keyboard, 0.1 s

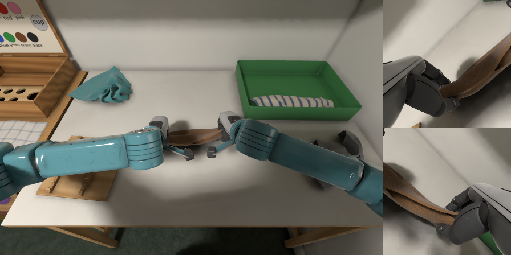R 100 473 342, -2 99 17, -9 -17 98, 7, tips 16 39 122, 21 61 125, 5 62 124. L -85 475 325, -1 99 17, 8 17 -98, 9, tips 16 -35 124, 21 -59 125, 4 -59 124. Base. Head 0 52. Camera 519, 0 78 62, 100 0 0

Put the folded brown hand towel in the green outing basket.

R> d1 r11 w6 x7 L> d1 r11 w5 i1 x9 middle 0 1 0
